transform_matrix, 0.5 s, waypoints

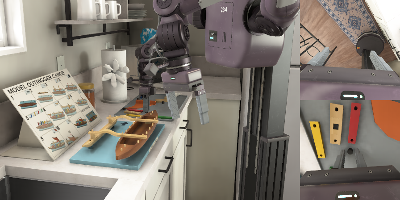R 260 -447 26, -1 0 -100, -57 -82 0, 26. L 426 348 233, -18 12 -98, 19 -97 -16, 110. Base. Camera 803 1086 487, -33 -91 -25, -94 34 0
right matrix: 0.823 -0.568 -0.005 0.260 -0.568 -0.823 -0.002 -0.447 -0.003 0.004 -1.000 0.026; gripper: 0.026
left matrix: 0.964 0.194 -0.183 0.426 0.218 -0.968 0.123 0.348 -0.154 -0.158 -0.975 0.233; gripper: 0.110
base: 0.000 0.000 0.000

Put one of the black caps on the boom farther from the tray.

right matrix: 0.826 -0.564 0.003 0.260 -0.564 -0.826 -0.001 -0.447 0.003 -0.001 -1.000 0.018; gripper: 0.000
left matrix: 0.965 0.188 -0.185 0.425 0.212 -0.970 0.122 0.348 -0.156 -0.157 -0.975 0.233
